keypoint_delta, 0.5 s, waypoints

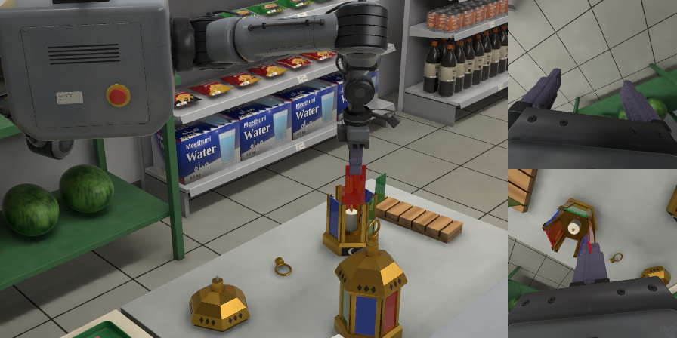R 229 753 1564, 0 100 0, -1 0 -100, 2. L -380 799 1947, 0 100 0, -100 0 -7, 94. Base. Camera 998, -1 43 90, 100 3 0

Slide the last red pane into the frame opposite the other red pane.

R500573500500501496500501505 L500500500 B500500500
